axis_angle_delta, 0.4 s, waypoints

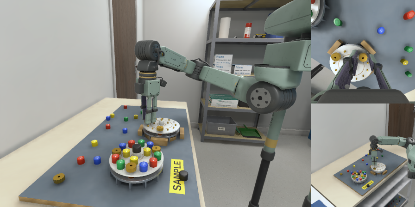R 652 12 84, 0 0 -100, 71 -70 0, 31. Base. Camera 542 596 315, 13 -95 -28, -99 -14 2

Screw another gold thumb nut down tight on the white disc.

rotation: 0.33 -0.15 0.93 0.1; gripper: 0.0
base: 0.0 0.0 0.0
